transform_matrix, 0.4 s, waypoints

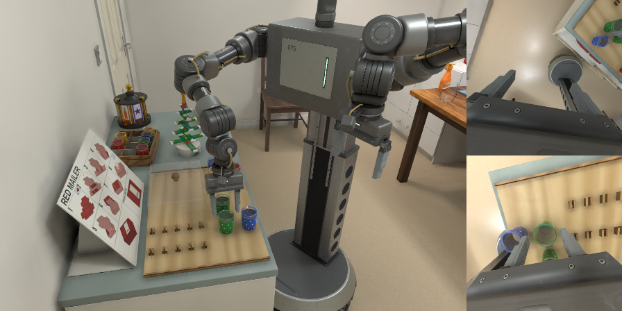R 543 30 98, 11 17 -98, 85 -53 0, 63. L 408 351 358, 0 0 -100, -19 -98 0, 110. Base. Camera 1099 646 801, -59 -62 -52, -72 70 -1
right matrix: 0.515 0.850 0.107 0.543 0.833 -0.526 0.172 0.030 0.202 0.001 -0.979 0.098; gripper: 0.063
left matrix: 0.982 -0.191 -0.002 0.408 -0.191 -0.982 -0.002 0.351 -0.002 0.002 -1.000 0.358; gripper: 0.110
base: 0.000 0.000 0.000

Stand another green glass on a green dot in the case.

right matrix: 0.515 0.850 0.108 0.543 0.833 -0.526 0.173 0.030 0.204 0.001 -0.979 0.069; gripper: 0.043
